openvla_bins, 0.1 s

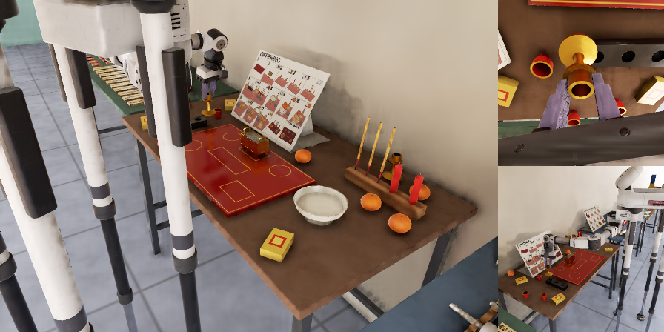R -162 -283 1475, -20 75 63, -67 37 -65, 29. Base. Camera 631, 1 -87 -50

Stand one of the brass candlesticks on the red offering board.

140 135 114 128 128 128 0 128 128 128
